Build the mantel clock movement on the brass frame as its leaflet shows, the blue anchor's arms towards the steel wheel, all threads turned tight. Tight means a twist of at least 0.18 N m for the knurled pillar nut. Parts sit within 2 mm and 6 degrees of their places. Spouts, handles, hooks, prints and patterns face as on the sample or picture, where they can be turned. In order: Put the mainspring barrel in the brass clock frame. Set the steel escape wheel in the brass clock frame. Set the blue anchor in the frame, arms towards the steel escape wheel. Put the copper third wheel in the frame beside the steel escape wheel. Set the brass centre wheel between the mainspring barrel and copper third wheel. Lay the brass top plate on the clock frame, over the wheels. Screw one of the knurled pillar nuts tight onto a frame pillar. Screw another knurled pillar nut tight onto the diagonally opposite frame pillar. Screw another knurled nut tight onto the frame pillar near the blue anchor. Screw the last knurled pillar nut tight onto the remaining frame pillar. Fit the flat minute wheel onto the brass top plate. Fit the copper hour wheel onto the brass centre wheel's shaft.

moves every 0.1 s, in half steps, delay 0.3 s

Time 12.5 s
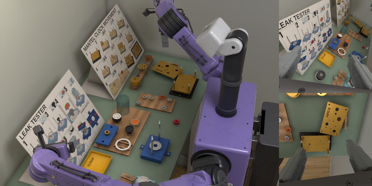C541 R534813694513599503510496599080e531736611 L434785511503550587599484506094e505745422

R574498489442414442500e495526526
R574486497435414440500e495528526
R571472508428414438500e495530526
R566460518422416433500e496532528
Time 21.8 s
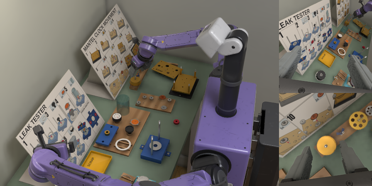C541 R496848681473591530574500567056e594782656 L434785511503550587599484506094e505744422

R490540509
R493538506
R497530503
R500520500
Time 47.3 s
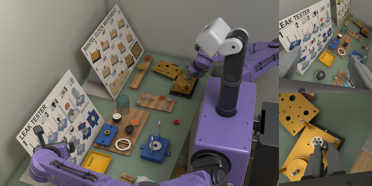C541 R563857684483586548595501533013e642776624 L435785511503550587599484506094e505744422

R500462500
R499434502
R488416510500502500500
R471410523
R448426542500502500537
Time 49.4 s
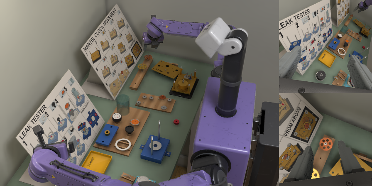C541 R512845725488587549597500524050e590783656 L434785511502550587599484506094e505745422

hold
hold
R501506504500500500473
R499514511
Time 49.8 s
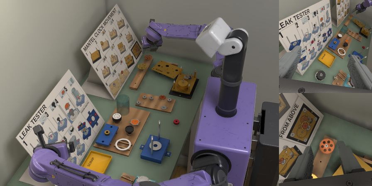C541 R512849726488586549597500524050e590784657 L435785511503550587599484506094e505745422

R498526515
R497534518
R498538515
R498536509
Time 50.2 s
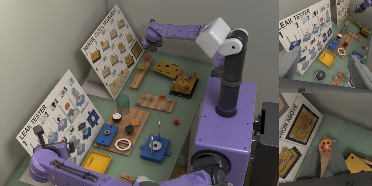C541 R512850727488586549597500524023e589784657 L435785511503550587599484506094e505745422

R499528504
R500520500
R499512498
hold
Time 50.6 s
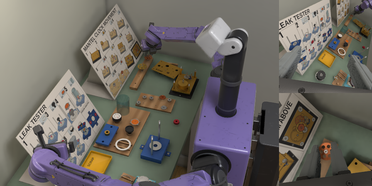C541 R512857729488586549597500524023e586785657 L434785511503550587599484506094e505745422

hold
R500500500500500500477
hold
hold
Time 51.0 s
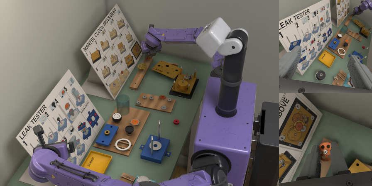C541 R512859729488586549597500524023e585786657 L434785511503550587599484506094e505745422

hold
R500498500
R500492500
R500484500
R500474500
R500464500
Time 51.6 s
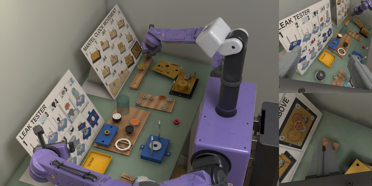C541 R512859729488586549597500524005e585786657 L435785511503550587599484506094e505745422

R500452500
R500444500
R502450499
R500462500
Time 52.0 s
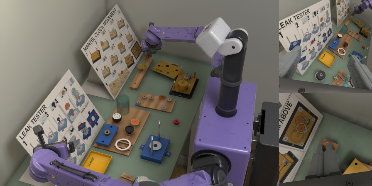C541 R512855729488586549597500524005e586785657 L435785511503550587599484506094e505745422

R500480500
R500490500
hold
hold
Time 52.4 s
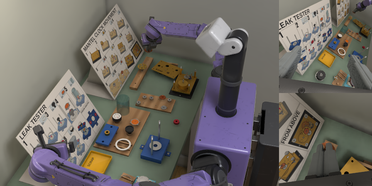C541 R512847729488586549597500524005e588784657 L435785511503550587599484506094e505745422

hold
R500490500
R502476499
R507452494
R514434483
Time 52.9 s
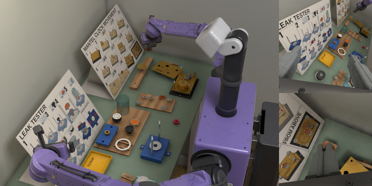C541 R512846729488586549597500524005e588784657 L435785511503550587599484506094e505745422

R531428464
R549438446
R569458428e593480475
R579478415e601478467
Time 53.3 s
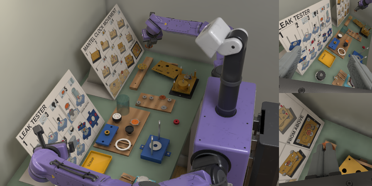C541 R513839728488586549597500524005e590783656 L434785511503550587599484506094e505745422

R587492406498502499500e604474457
R589498403
R589498403
R589500403
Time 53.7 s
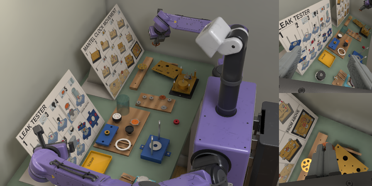C541 R523831718487586550597500524005e605780653 L434785511503550587599484506094e505744422

R589508403
R584518409
R569542424498502499500e565488437
R552562443
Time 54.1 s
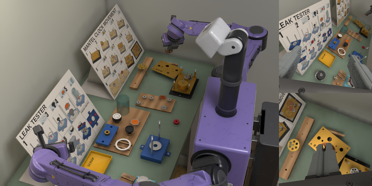C541 R538830702488586550597500523005e622776644 L434785511503550587599484506094e505745422

R531580464
R516584483
R506570492500500500500
R501550498
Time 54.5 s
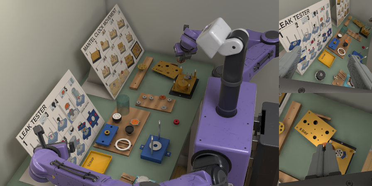C541 R551837688489586549597500522005e635775632 L435785511503550587599484506094e505744422

R499526498
hold
hold
hold
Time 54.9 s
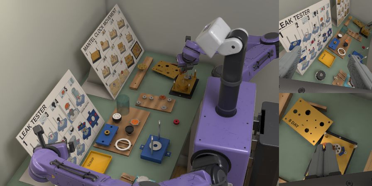C541 R552848686489586549598500522005e635777633 L434785511503550587599484506094e505744422

hold
R502510499
R502520499
R502528499
R500528500
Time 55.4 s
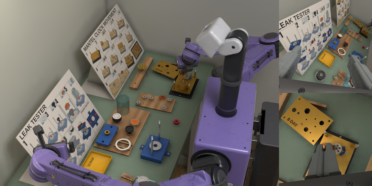C541 R552849686489586549597500522005e634777633 L435785511503550587599484506094e505744422

R500524500
R500520500
R500514500
R500512500
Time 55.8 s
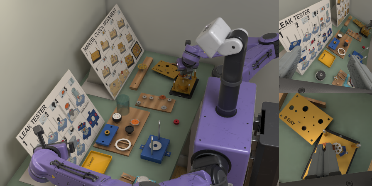C541 R552853686489586549597500522005e634778634 L435785511503550587599484506094e505744422

hold
hold
hold
R500502500500500500510
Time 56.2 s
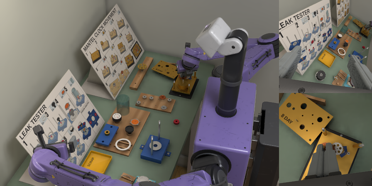C541 R552856686489586549597500522005e633778635 L435785511503550587599484506094e505744422

hold
hold
hold
R500496500
R500484500
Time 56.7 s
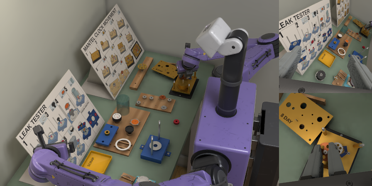C541 R552856686489586549597500522015e633779635 L435785511503550587599484506094e505744422

R498462501
R496436501e509484489
R485420506498496501500e501484496
R467418514498492501500e490486509
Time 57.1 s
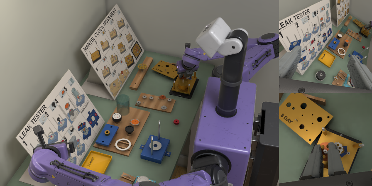C541 R552856686489586549597500522015e633778635 L434785511503550587599484506094e505745422

R440438524496486499540
R412464534495482497540
R391492542493478498540
R378508548493476498500
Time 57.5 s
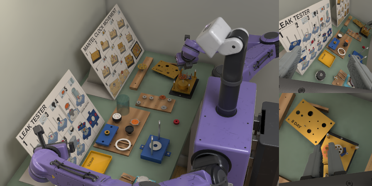C541 R550844687488587548597500524015e634776634 L435785511503550587599484506094e505744422

R377516548493474498500
R374518547495472497500
R382518545495474497500
R393518539495476497500
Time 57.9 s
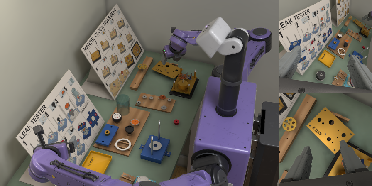C541 R534840693484589543594500535056e622778644 L435785511502550587599484506094e505744422

R414514533496482499500
R438510524498486501500
R465504514500492500500
R485502506
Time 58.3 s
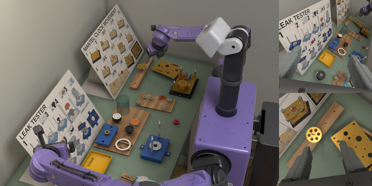C541 R513843701480591537587500549056e603781653 L434785511502550587599484506094e505744422

hold
hold
hold
R500500500
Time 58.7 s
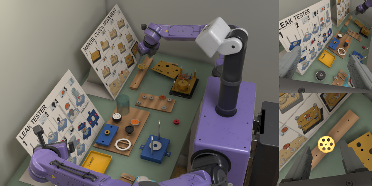C541 R505845704478591534584500554056e595782656 L434785511503550587599484506094e505744422

R500500500500500500465
R497506503
R496512507
R493526512
R492534517
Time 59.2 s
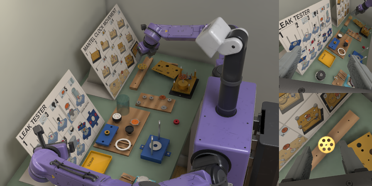C541 R505845704478591535584500554042e595782656 L434785511503550587599484506094e505744422

R493538512
R496536507
R499528502
R500520500
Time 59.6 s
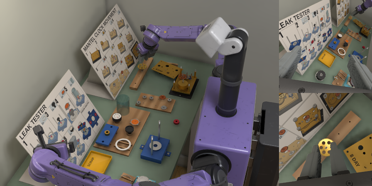C541 R504848705478591535584500554021e593783656 L435785511503550587599484506094e505744422

R499512498
hold
hold
R500500500500500500479
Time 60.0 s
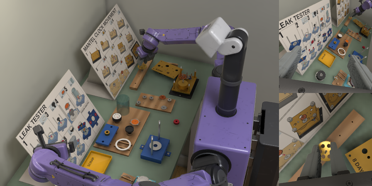C541 R503854707478591535584500554021e591783656 L435785511503550587599484506094e505744422

hold
hold
hold
R500498500
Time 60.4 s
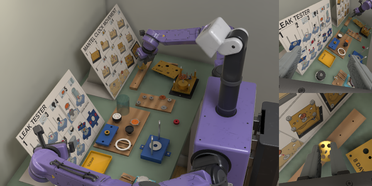C541 R503854706478591535584500554002e591783656 L434785511503550587599484506094e505744422

R500492500
R500484500
R500472500
R500466500
R500464500
